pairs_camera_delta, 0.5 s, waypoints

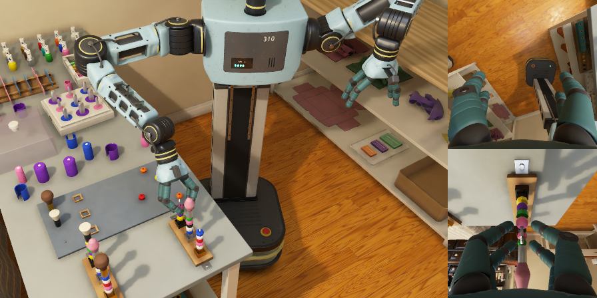R -115 158 1246, 27 94 20, 85 -33 41, 26, tips 19 -21 131, 19 21 131, -19 19 130, -19 -19 130. L 400 -138 1226, -4 73 68, -99 4 -10, 112, tips 19 66 131, 19 -66 131, -19 -66 131, -19 66 131. Base. Camera 1076, 4 -73 -68

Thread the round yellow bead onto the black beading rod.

R: position x=-35 y=-44 z=+55 rotation rx=+12.4 ry=+8.4 rz=+11.2 grip=+1 thumb thumb_x=+0 thumb_y=+0 thumb_z=+0 index index_x=+0 index_y=+0 index_z=+0 middle middle_x=+0 middle_y=+2 middle_z=+1 ring ring_x=+0 ring_y=-2 ring_z=+0 | L: position x=+0 y=+0 z=+0 | base forward=+0 left=+0 turn_left=+0.0
